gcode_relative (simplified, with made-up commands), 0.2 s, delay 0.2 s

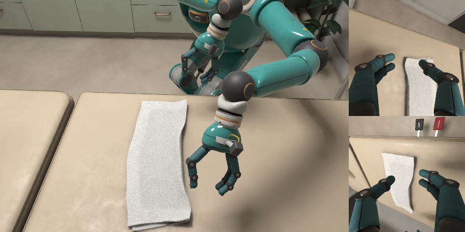R 416 266 795, 38 -15 -91, -69 61 -39, 51, tips 0 -34 145, 12 33 146, -12 34 146. L 670 570 791, 58 26 -77, 71 -63 33, 50, tips 0 34 145, 12 -33 147, -12 -33 146. Camera 938 759 1379, -44 -51 -74, -75 67 -1

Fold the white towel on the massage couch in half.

M2
